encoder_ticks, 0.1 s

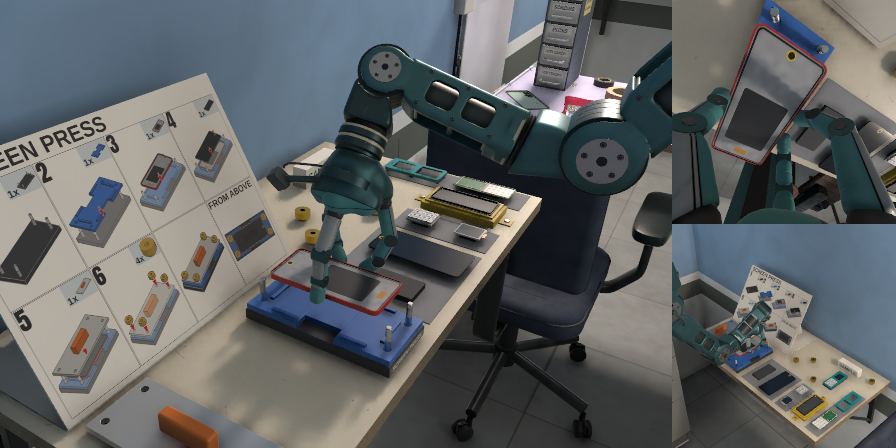R joints 3 27 79 40 -97 107, 543 47 922, 0 0 -100, -20 -98 0, 61, tips 0 -75 154, 18 10 153, -18 10 152. Torso joints 763. Base. Camera 332 745 1392, 27 -83 -49, -94 -33 3
2080,2360,2952,2501,943,3271,61,0,-75,154,18,10,153,-18,10,152,763,0,0,2048

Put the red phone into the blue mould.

2082,2348,2918,2504,984,3237,46,0,-58,157,11,7,150,-11,7,149,763,0,0,2048
